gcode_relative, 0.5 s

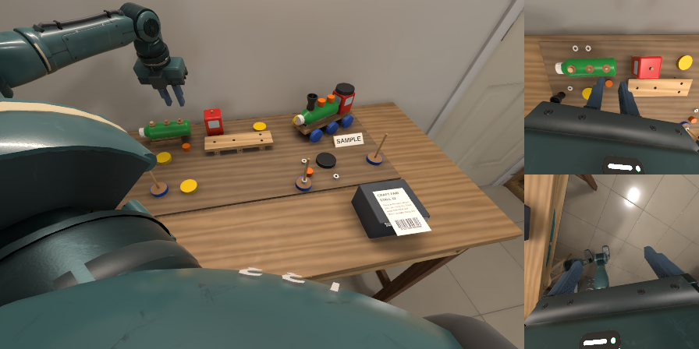R 402 -289 211, 1 -1 -100, 1 -100 1, 110. L 390 622 161, 17 11 -98, 60 -80 2, 26. Base. Head 40 49. Camera 89 50 528, 51 42 -75, 64 -77 0

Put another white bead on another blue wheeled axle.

T2 G91 G1 X-23.6 Y98.5 Z1.6 A0.1 B-0.2 C11.9 S26.0
